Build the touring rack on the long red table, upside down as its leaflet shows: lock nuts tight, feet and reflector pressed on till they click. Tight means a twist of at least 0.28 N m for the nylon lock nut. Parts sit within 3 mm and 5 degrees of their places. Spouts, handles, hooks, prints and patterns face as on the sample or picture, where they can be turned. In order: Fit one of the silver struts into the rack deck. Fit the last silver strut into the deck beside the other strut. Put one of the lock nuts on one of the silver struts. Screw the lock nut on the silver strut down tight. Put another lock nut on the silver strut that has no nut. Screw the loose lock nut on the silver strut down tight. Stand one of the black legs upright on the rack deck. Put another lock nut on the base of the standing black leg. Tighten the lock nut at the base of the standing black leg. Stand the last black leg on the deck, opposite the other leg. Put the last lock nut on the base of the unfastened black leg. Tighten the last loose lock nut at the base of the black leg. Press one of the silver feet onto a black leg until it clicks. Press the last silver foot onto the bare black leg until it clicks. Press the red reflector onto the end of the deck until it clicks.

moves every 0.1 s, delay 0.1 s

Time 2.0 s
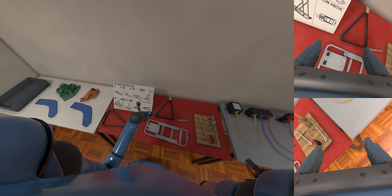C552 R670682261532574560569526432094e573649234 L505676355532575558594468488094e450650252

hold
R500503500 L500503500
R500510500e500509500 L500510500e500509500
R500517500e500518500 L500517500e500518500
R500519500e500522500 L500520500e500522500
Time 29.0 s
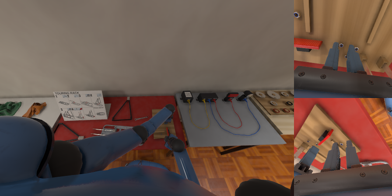C552 R542702309492591541450532420018e563646207 L546712350500600500495500600022e492630295

hold
hold
L500503500500499500500
L500507500
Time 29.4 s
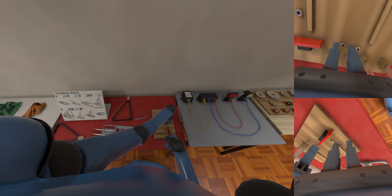C552 R542702309492591541450532420018e563646207 L547712349500600500494500600022e492630295

L501511501500498499500
L500513500499498499500
L500510500
L500506500500500500478
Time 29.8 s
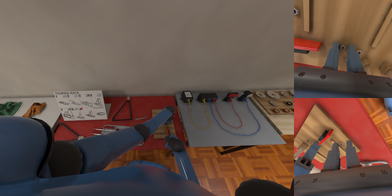C552 R542702309492591541450532420018e563646207 L547716349500600500491500600022e494627297

L500503500
hold
hold
hold
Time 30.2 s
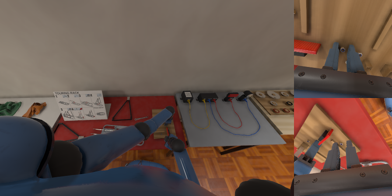C552 R542702309492591541450532420018e563646207 L547718349500600500491500600022e495626298

hold
hold
hold
L500494500
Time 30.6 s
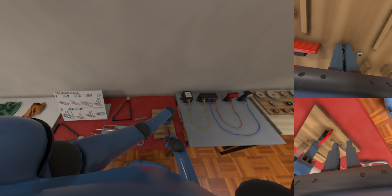C552 R542702309492591541450532420018e563646207 L547718349500600500491500600009e495626298

L499488501500499500500
L492486502500492500500
L483487503500483500500
L474491505500474500500
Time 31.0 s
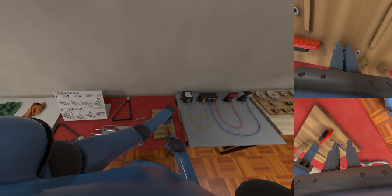C552 R542702309492591541450532420018e563646207 L545714350500600500486500599009e492629296

L468497505499467500500
L465500503499464500500
L465500502500463500500
L464499500500463501500
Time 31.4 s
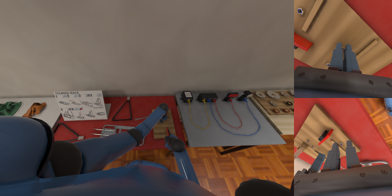C552 R542702309492591541450532420018e563646207 L531712352501600499438501578009e479638290

L464499498500463501500
L465498497500464500500
R499500500500500500482 L464497496500464500500
R493499502499498502500 L464497495500463500500
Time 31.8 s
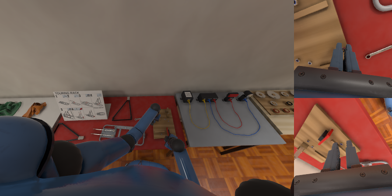C552 R542702309492591541450532420018e563646207 L515711351501600500406501533009e469644284

R485498505499496504500 L464497495500463501500
R472496508498493507500 L464497496499463501500
R459494510496490510500 L464497496500463500500
R448492511494486513500 L464498496500464500500
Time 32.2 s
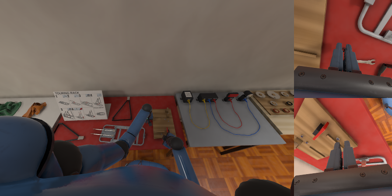C552 R535701311484591539453528416002e563647211 L501709349500600500401500484009e464646279

R441492511494483516500 L464498496500464500500
R439495510494481517500 L464498496500463501500
R439499509495480518500 L464499495500463501500
R441507510495482520500 L465499495500463500500
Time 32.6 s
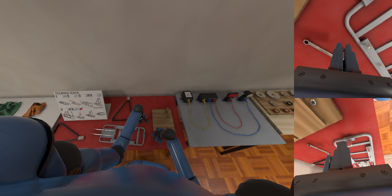C552 R507698317454586522473510404000e559650230 L483708347500600501430501429009e456649271

R445514512495486519500 L465499495500463500500
R453520510497491514500 L465500495500464500500
R463524507499496508500 L465500494499464501500
R475520503500499504500 L466500493499463501500
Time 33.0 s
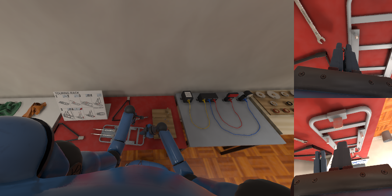C552 R487704321433574508489501401000e554650242 L469708345501600501471501404009e453650267

R486513500 L467501492500463500500
R495507500500500500500 L467501491501464500500
L467501490500464501500
L467502490500463501500
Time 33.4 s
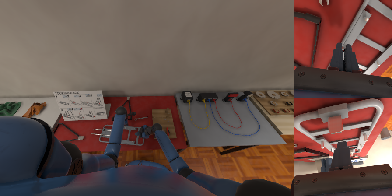C552 R479710322431572506491500400000e552650247 L454709342501600500527500404009e451650262

R500500500 L467503490500463501500
L467503489500463500500
L468502488500464500500
L471502487500466501500
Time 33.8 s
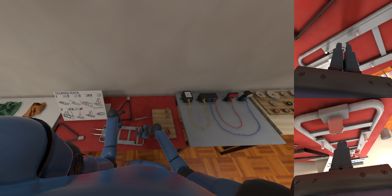C552 R479710322431572506491500400000e552650247 L440710338500600500574500433009e450650258

L475503488499470501500
L482502491500478500500
L489501494500486500500
hold
